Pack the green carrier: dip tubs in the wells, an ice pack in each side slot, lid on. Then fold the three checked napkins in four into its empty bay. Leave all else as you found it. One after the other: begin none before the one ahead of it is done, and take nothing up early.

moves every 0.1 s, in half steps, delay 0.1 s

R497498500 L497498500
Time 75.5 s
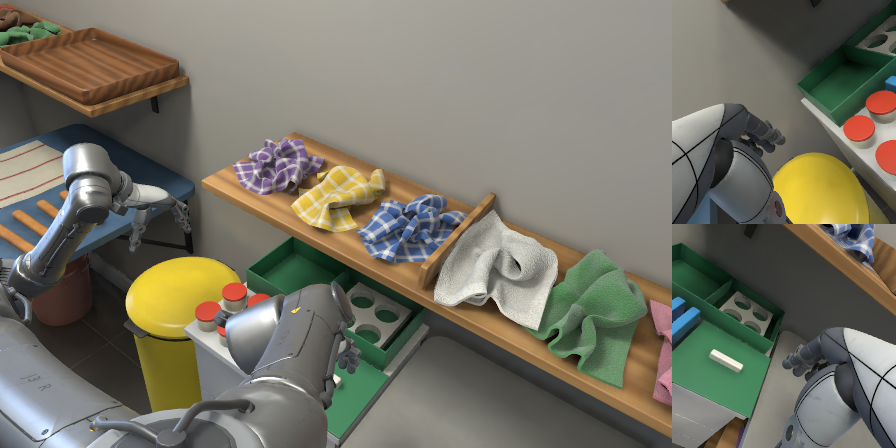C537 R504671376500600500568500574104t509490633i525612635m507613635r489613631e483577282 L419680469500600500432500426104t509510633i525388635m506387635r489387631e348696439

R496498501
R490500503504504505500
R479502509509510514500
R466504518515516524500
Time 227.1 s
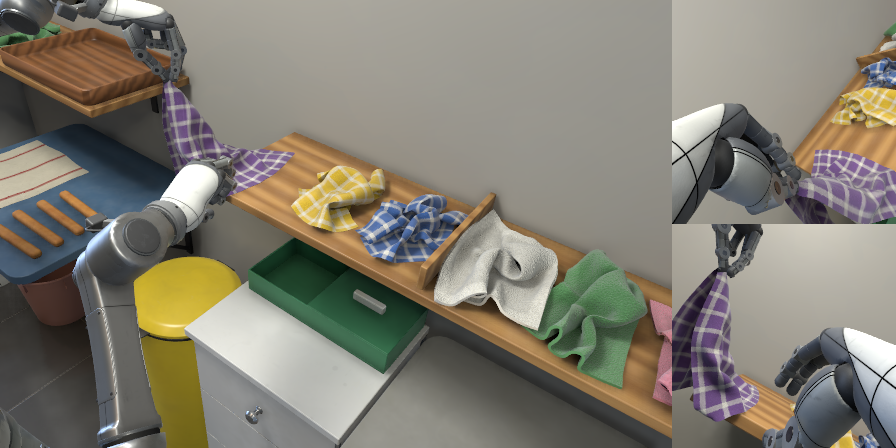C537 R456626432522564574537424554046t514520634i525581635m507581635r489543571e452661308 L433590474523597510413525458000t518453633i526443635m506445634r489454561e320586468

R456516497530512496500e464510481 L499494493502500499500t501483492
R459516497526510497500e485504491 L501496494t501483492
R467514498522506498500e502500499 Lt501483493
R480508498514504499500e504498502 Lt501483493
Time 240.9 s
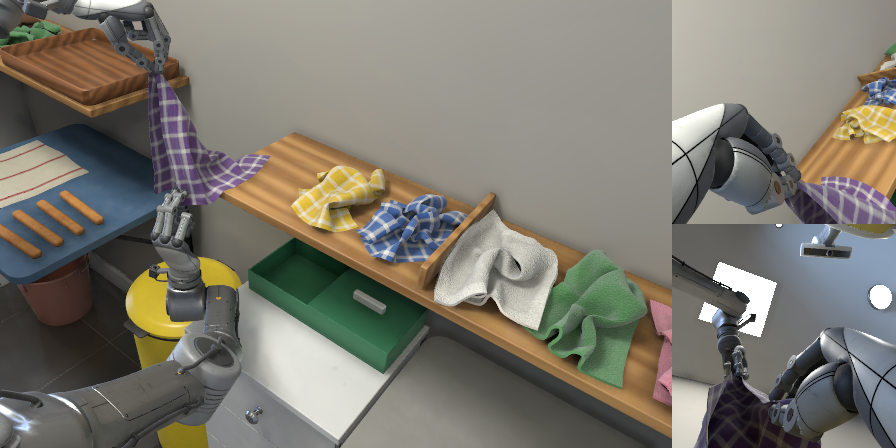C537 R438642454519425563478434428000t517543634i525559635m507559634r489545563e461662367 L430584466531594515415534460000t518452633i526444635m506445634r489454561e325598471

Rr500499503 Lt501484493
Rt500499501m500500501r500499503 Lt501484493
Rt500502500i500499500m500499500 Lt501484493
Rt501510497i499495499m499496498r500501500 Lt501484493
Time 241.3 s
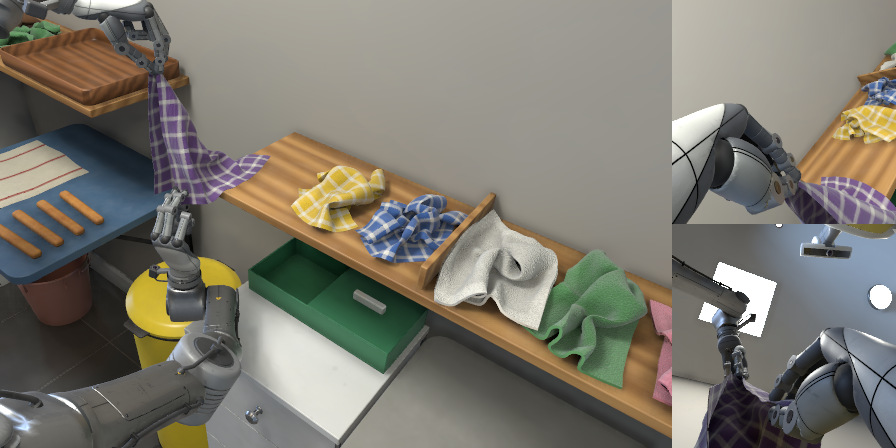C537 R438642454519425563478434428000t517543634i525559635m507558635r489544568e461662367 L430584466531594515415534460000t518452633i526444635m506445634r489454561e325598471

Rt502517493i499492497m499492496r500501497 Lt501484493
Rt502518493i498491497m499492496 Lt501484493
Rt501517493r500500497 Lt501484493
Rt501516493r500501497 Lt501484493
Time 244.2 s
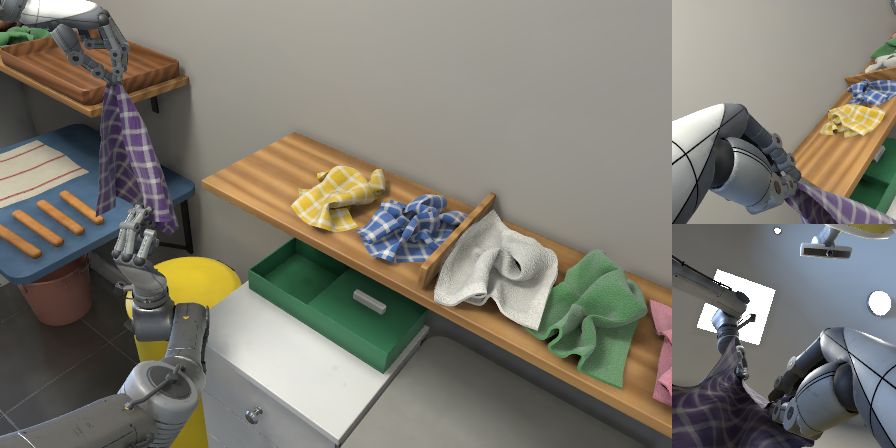C537 R425642440519425563478434428000t518546633i525558635m507555634r489547560e448662354 L417584452531594515415534460000t518452633i526444635m506445634r489454561e312598458

Rt501517493 Lt501484493
Rt502518493 Lt501484493
Rt502518493 Lt501484493
Rt502518493 Lt501484493
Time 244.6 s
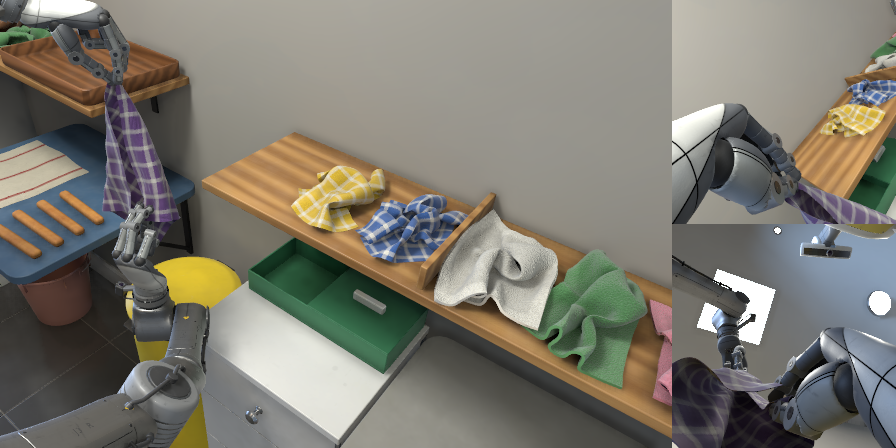C537 R425642440519425563478434428000t518546633i525558635m507555634r489547560e448662354 L417584452531594515415534460000t518452633i526444635m506445634r489454561e312598458

Rt502518493 Lt501484493
Rt502518492m499492496 Lt501484493
Rt502518492 Lt501484493
Rt502518492 Lt501484493
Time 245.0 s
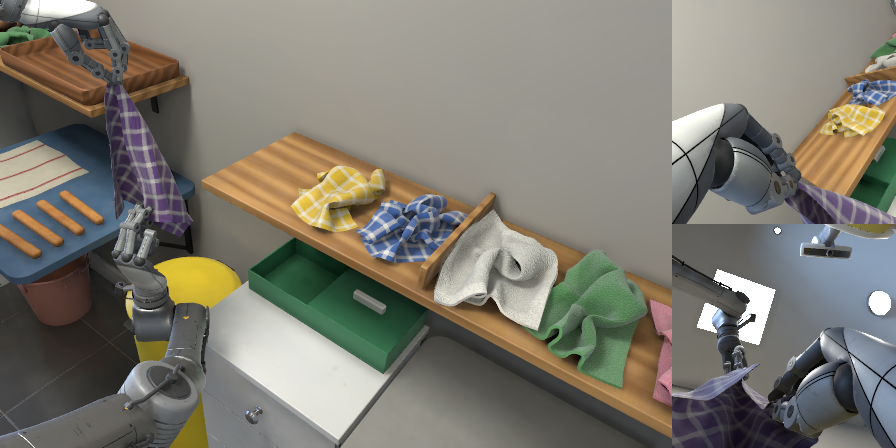C537 R425642440519425563478434428000t518546633i525559636m508555634r489547560e448662354 L417584452531594515415534460000t518452633i526444635m506445634r489454561e312598458

Rt502518492 Lt501484493
Rt502518492 Lt501484493
Rt502518492 Lt501484493
Rt502518492 Lt501484493
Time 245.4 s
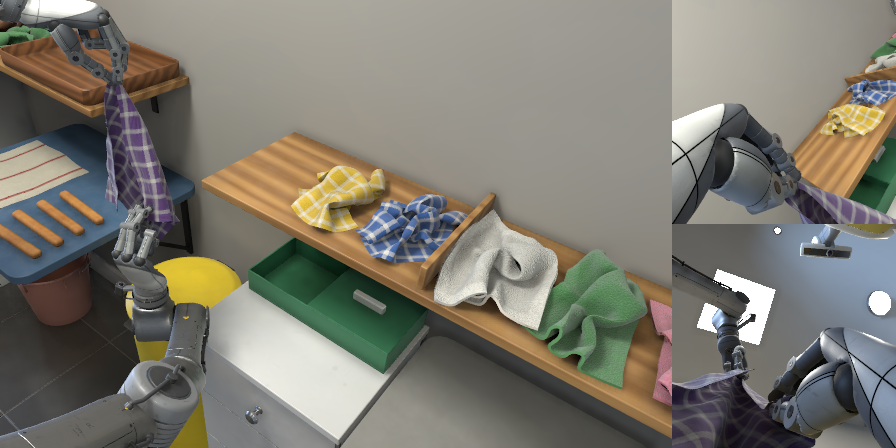C537 R425642440519425563478434428000t518546633i525559636m508555634r489547560e448662354 L417584452531594515415534460000t518452633i526444635m506445634r489454561e312598458

Rt502518492 Lt501484493
Rt502518492 Lt501484493
Rt502518492 Lt501484493
Rt502518492 Lt501484493
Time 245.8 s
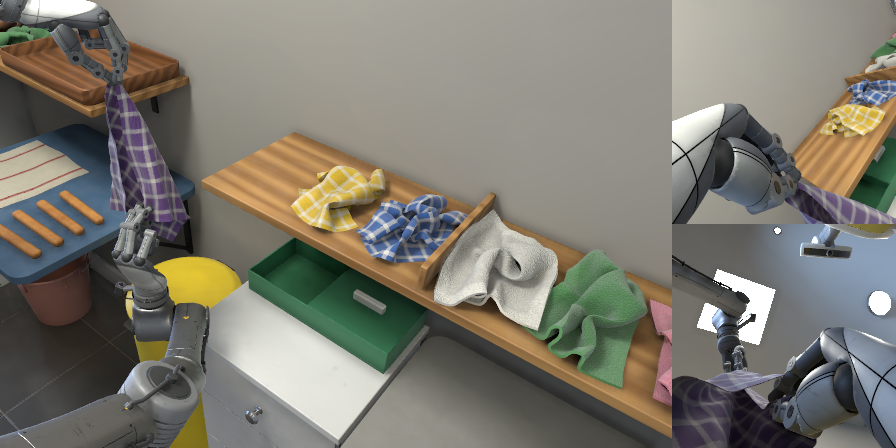C537 R425642440519425563478434428000t518546633i525559636m508555634r489547560e448662354 L417584452531594515415534460000t518452633i526444635m506445634r489454561e312598458

Rt502518492 Lt501484493
Rt502518492 Lt501484493
Rt502518492 Lt501484493
Rt502518492 Lt501484493
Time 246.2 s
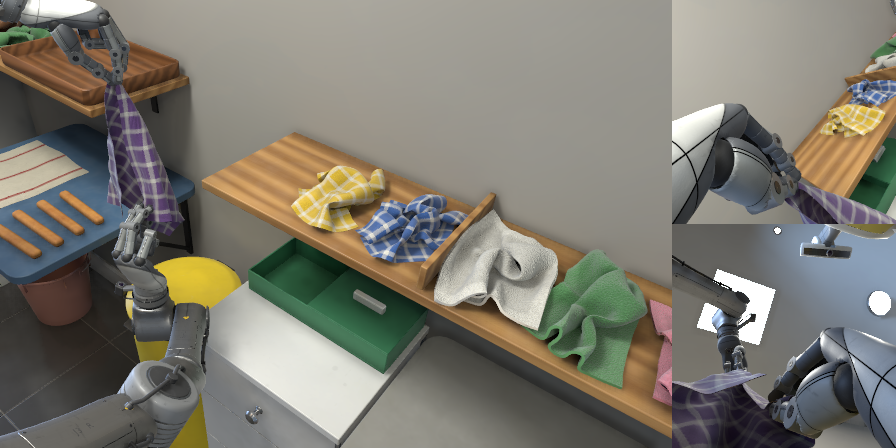C537 R425642440519425563478434428000t518546633i525559636m508555634r489547560e448662354 L417584452531594515415534460000t518452633i526444635m506445634r489454561e312598458

Rt502518492 Lt501484493
Rt502518492 Lt501484493
Rt502518492 Lt501484493
Rt502518492 Lt501484493
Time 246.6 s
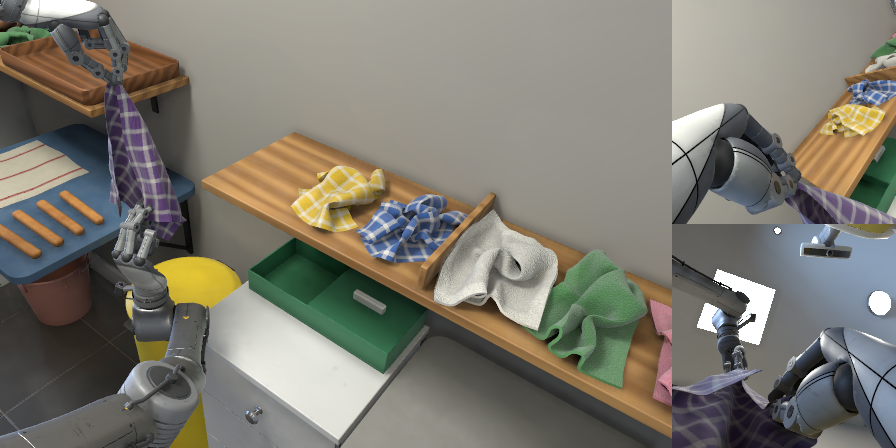C537 R425642440519425563478434428000t518546633i525559636m508555634r489547560e448662354 L417584452531594515415534460000t518452633i526444635m506445634r489454561e312598458

R502498496498500501500t502518492 L500500497t501484493
R504498492494502502500t502518492 L499502496t501484493
R508498488488504504500t502518492 L499504496499500498500t501484493
R513498481478508508500t502518492 L498508494496500498500t501484493
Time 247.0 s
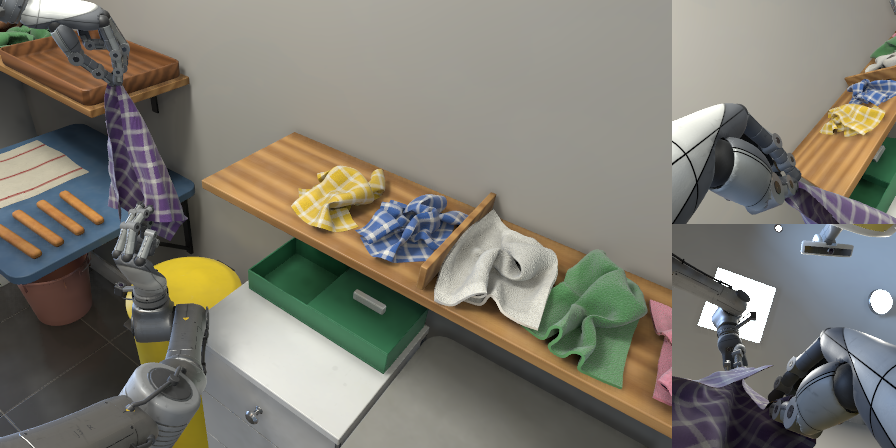C537 R426642440521428566478430432000t518546633i525559636m508555634r489547560e452664351 L417585452531594514415534459000t518452633i526444635m506445634r489454561e312599458

R518498475469510510500t502518492 L499514493496500498500t501484493
R523500471468508511500t502518492m498492496 L499518493496500498500t501484493
R524502473468506511500t502518492 L498520494496500498500t501484493
R524502473469506510500t502517492i498488495 L497522497495498497500t501484493
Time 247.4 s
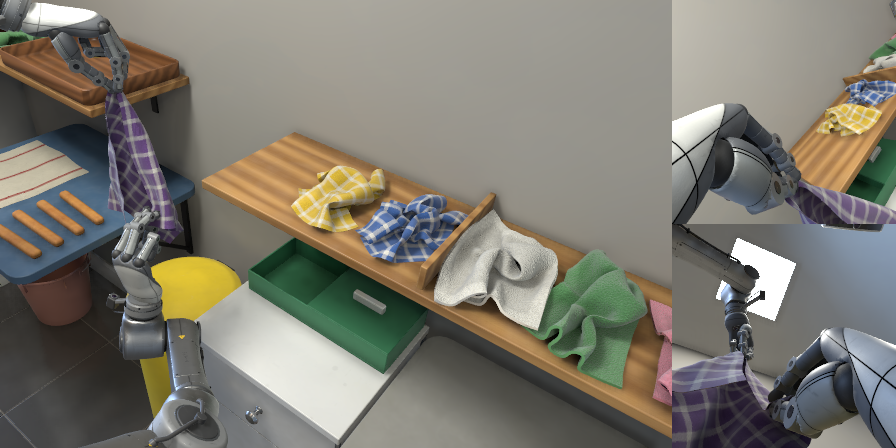C537 R430643436530445578481417448000t518547633i525559636m507555634r489547560e464670337 L417588452532594511416534458000t518452633i526444635m506445634r489454561e310602457

R524500473470506511500t501517492 L497524497495498497500t501484493
R525500474472506513500t501517493 L499524496495500497500t501484493
R525500477472506513500t501517493i497489496 L501524494496500498500t501484493
R525500477472506513500t501517493 L501524494496500498500t501484493
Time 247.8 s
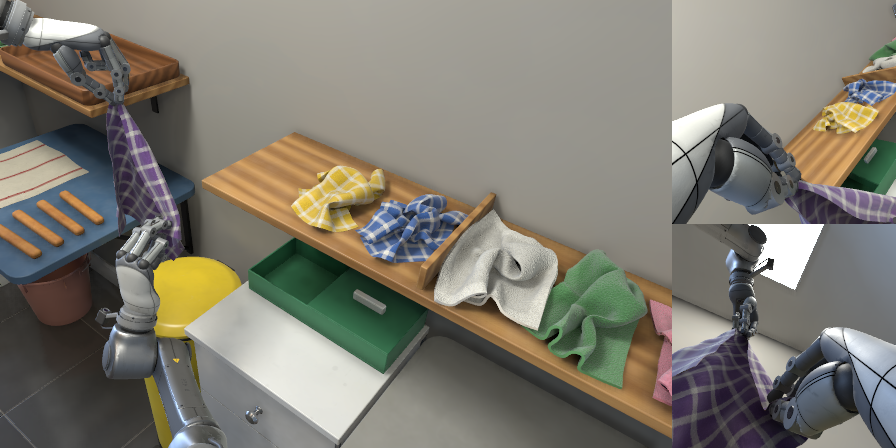C537 R436645432538467586487406470000t518547633i526558635m506555634r489547560e471673325 L416594451534594508417534457000t518452633i526444635m506445634r489454561e307607457

R525500477472504513500t501517493 L501526494495500497500t501484493
R525500477473504512500t501517493 L501526494495500497500t501484493
R526500478473504512500t501517493 L503528495493500498500t501484493
R526500478475502513500t501517493 L505528496494498499500t501484493
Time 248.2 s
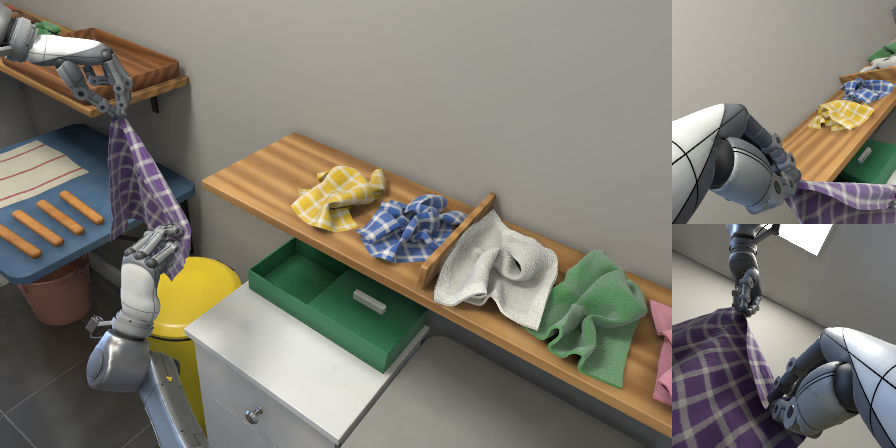C537 R441646428543490590495401491000t518547633i526558636m506555634r489547560e474676315 L417600451536593504417534455000t518452633i526444635m506445634r489454561e305612456

R528500480475502513500t501517493 L505528496496498498500t501484493
R526498481475502513500t501517493 L503530495495500497500t501484493
R526500481475502513500t501517493 L503530495495500497500t501484493
R524500483476502512500t501516493e511500476 L503530495495500497500t501484493
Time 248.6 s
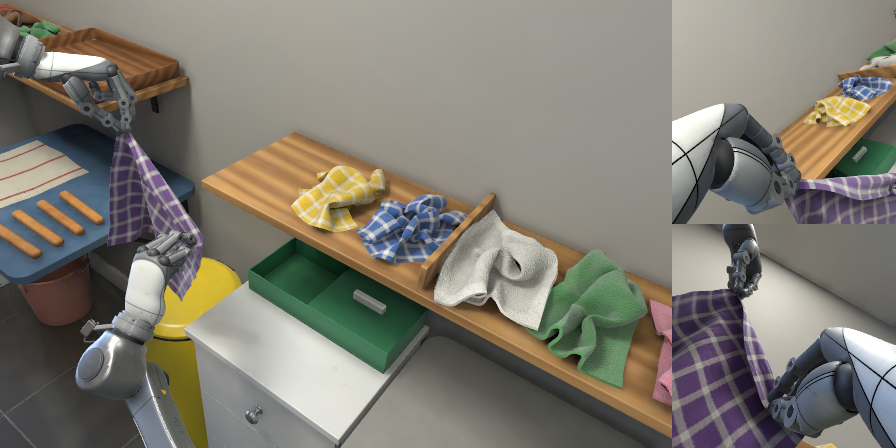C537 R447647424544512589505401511000t518548633i526558636m506555634r489547560e476678307 L418607450538593500418534453000t518452633i526444635m506445634r489454561e304617455

R527500483476502512500t501516493 L505532496496500498500t501484493
R529500484476502512500t501516493 L506532495496500498500t501484493
R527500486476502512500t501516493 L506532495495498497500t501484493
R527498486476500512500t501516493 L506532495495498497500t501484493
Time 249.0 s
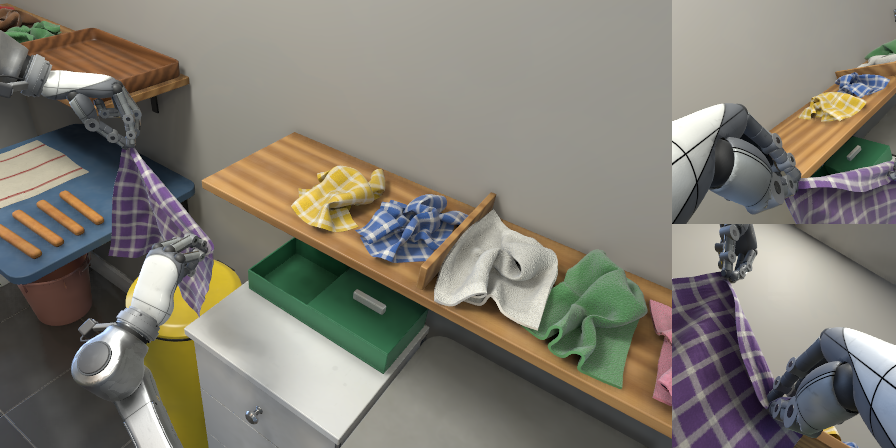C537 R453649421542534584515406530000t518548633i526559636m506555634r489547560e478677302 L419615450540592497419533451000t518452633i526444635m506445634r489454561e303623453

R526498484476500512500t501516493 L507534496495500497500t501484493
R527500486476502512500t501516493e520482496 L509536495496500498500t501484493
R527500488478502511500t501516493e523478499 L509534495496500498500t501484493
R527500488479500512500t501516493e524476498 L509534495495500497500t501484493
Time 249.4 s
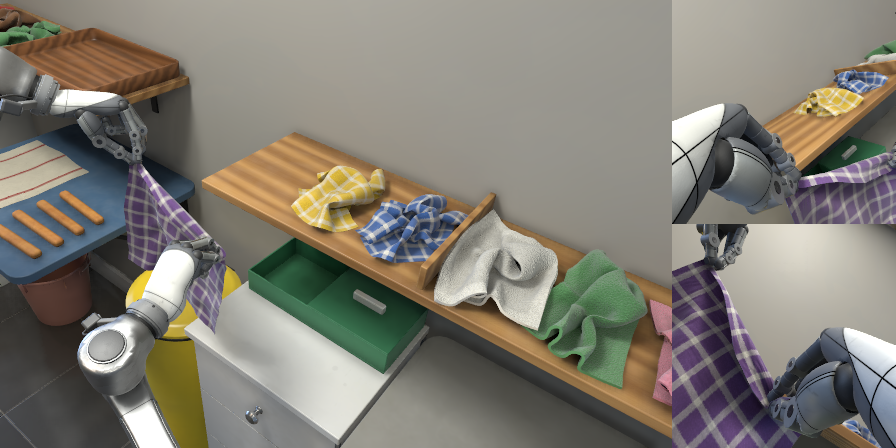C537 R458650419539550578522413544000t518548633i526559636m506555634r489547560e482674301 L421621449541591494420533450000t518452633i526444635m506445634r489454561e303630452

R527502488477498513500t501516493 L509536495495500497500t501484493
R527500488479496515500t501516493 L509536495495498497500t501484493
R530500489481494515500t501516493 L510538497496498498500t501484493
R530502489483492517500t501516493 L512538496496500498500t501484493
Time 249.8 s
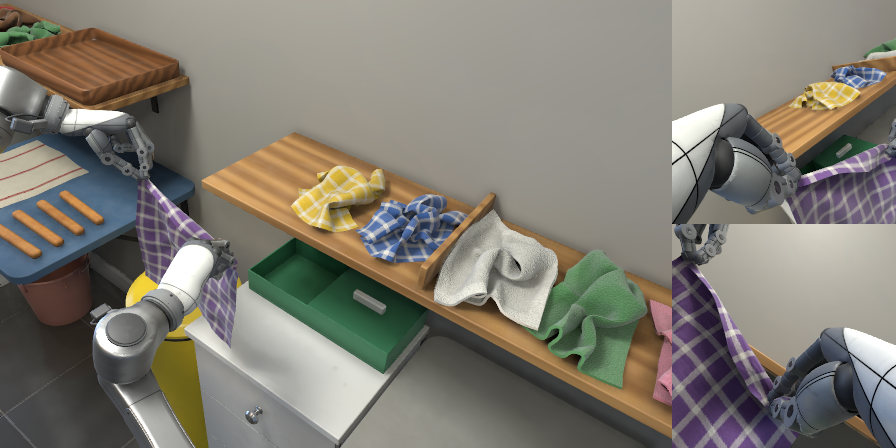C537 R463651417531565570529424558000t518548633i526559636m506555634r489547560e488668299 L423629449544589490421533448000t518452633i526444635m506445634r489454561e303637449

R531502490483490517500t501516493 L512538496495500497500t501484493
R529502492481488518500t501516493 L512538496495500497500t501484493
R528502493482486520500t501516493 L512540496495500497500t501484493
R528502493484484521500t501516493e544444472 L513538497496498498500t501484493
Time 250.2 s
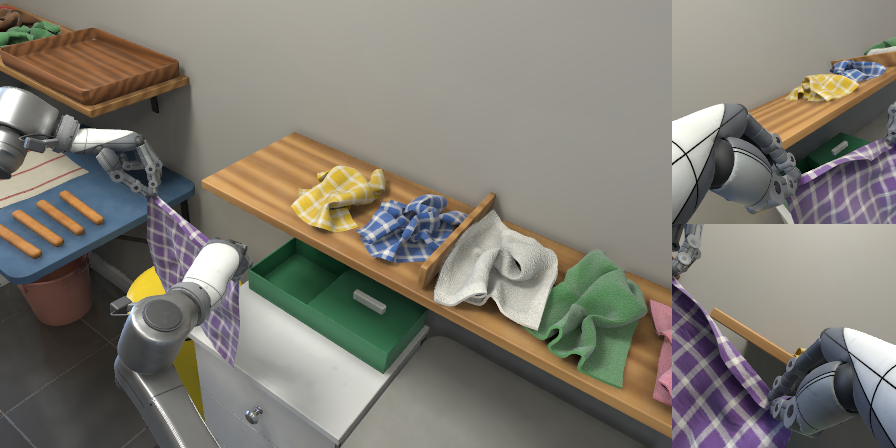C537 R469652415516577562533436570000t518548633i526559636m506555634r489547560e496660294 L426638448545588486421532447000t518452633i526444635m506445634r489454561e304645446

R531500493485482520500t501516493 L515540496496498498500t501485493
R531502493484480518500t501516493 L516540495495500497500t501485493
R529502494484480518500t501515493 L515540496495500497500t501485493
R526502497484478521500t501515493 L513538497496500498500t501485493
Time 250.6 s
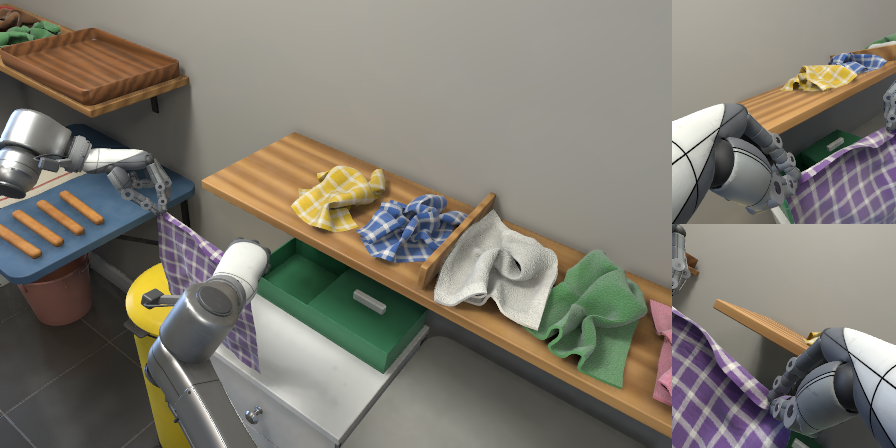C537 R474654414497584553530450581000t518549632i526559636m506555635r489547560e504647288 L429647448547587483422532445000t518452632i526444635m506445634r489454561e306652443

R524502498485480520500t501515493 L512532496496500498500t501485493
R522500498489482514500t501515494 L510526497t501485493
R516500497490486510500t501515494 L507518496499500498500t501485494
R509498498495492507500t501515494 L503512497499498498500t501485494
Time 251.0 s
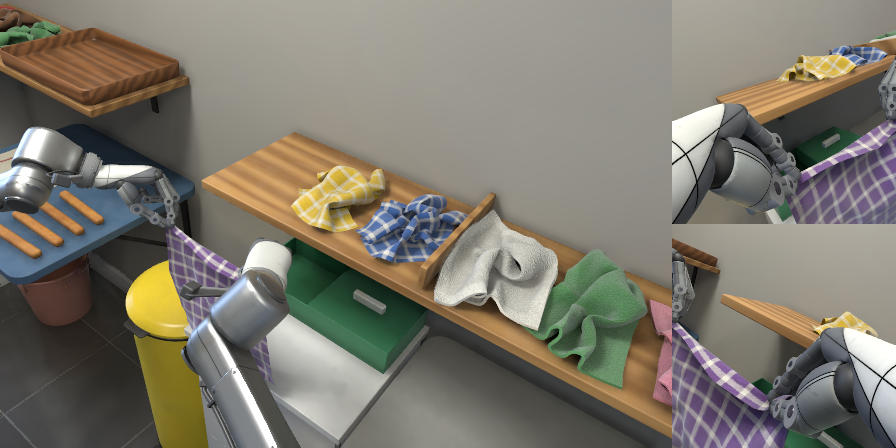C537 R478655413480588543524462589000t518549632i526559636m506555635r489547560e510634285 L432654447548586481423531445000t518452632i526444635m506445634r489454561e307657441

R504498499498496504500t501515493 L500506500t501485494
Rt501515493 Lt501485493
Rt501515493 L499498498t501485493
Rt501515494 Lt501485493
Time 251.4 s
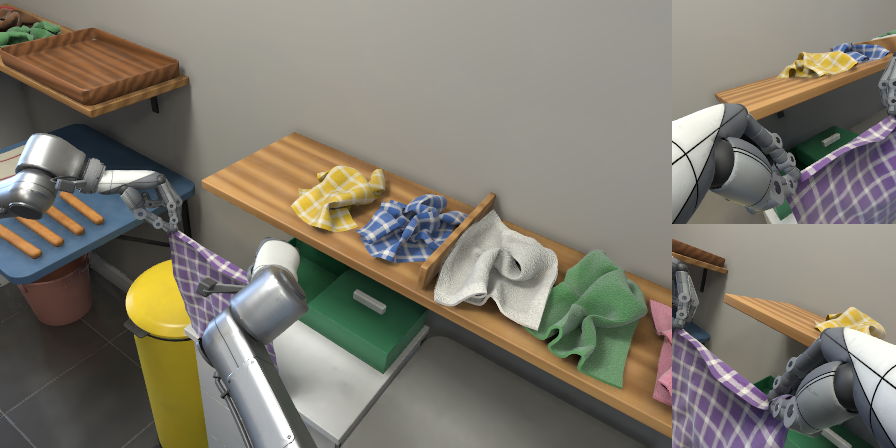C537 R479655413476588541522464591000t518549632i526559636m506555635r489547560e510632285 L432655447549585481423531444000t518452632i526444635m506445634r489454561e307658440

Rt501515494 Lt501485493
Rt501515493 Lt501485493
Rt501515493 Lt501485493
R497498497t501515493 L497498500t501485494
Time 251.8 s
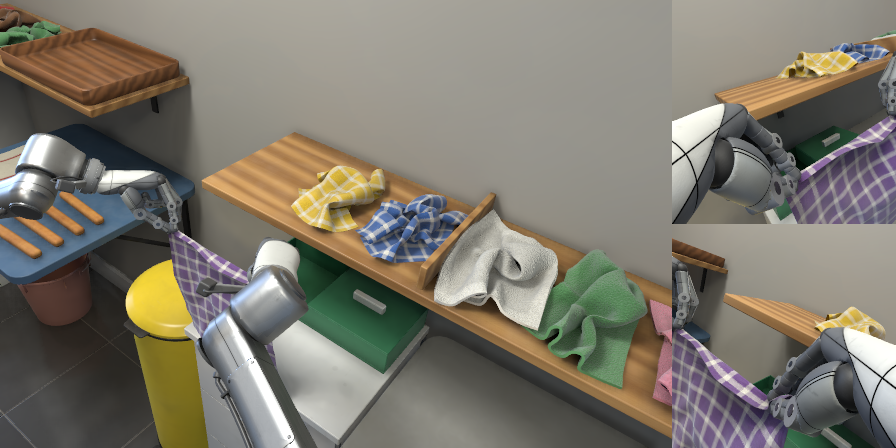C537 R479655413476588541523464591000t518549632i526559636m506556635r489547560e510632285 L432655447549585481423531444000t518452632i526444635m506445634r489454561e307658440

Rt501515493 Lt501485494
Rt501515493 Lt501485494
R499500498t501515494 Lt501485493
Rt501515494 Lt501485493
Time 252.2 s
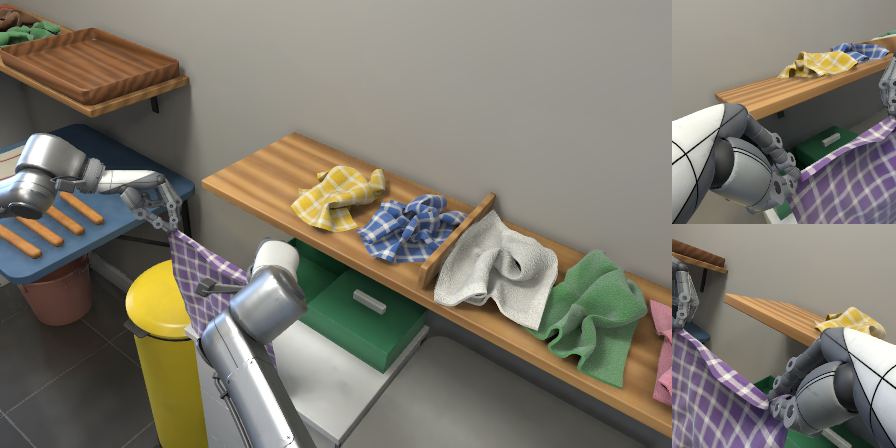C537 R479655413476588541523464590000t518549632i526559636m506555635r489547560e510632285 L432655448549585481423531444000t518452633i526444635m506445634r489454561e307658440

R499498498t501515494 Lt501485493
Rt501515493 Lt501485493
Rt501515493m500491495 Lt501485493
Rt501515493 Lt501485493
Rt501515493 Lt501485494
Rt501515494 Lt501485494
